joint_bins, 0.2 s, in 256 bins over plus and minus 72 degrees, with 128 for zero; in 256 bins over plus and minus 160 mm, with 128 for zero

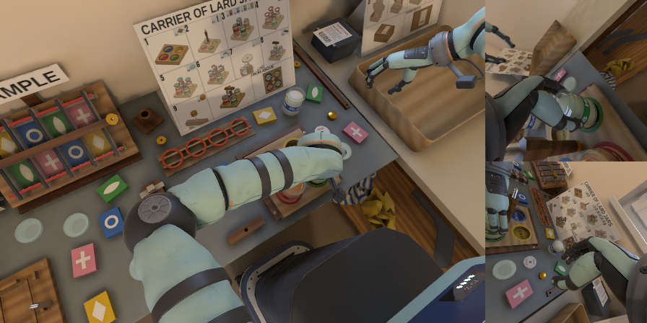R joints 35 94 -34 124 101 -55 24, 423 -303 210, -2 -1 -100, 82 57 -2, 36, tips 13 15 104, 18 64 105, 3 64 106. L joints 76 23 -84 104 69 -54 39, 348 -123 87, 2 0 -100, -19 98 -1, 51, tips 12 -8 105, 18 -70 105, 3 -71 105. Torso joints 280. Base. Camera 255 210 656, 33 -25 -91, -51 -86 6

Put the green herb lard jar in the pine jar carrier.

128 128 128 128 128 128 128 114 128 128 128 128 128 128 128 128 128 125 127 127 127 123 129 128 114 128 130 128 128 127 128 128 127 128 128 128 128 128
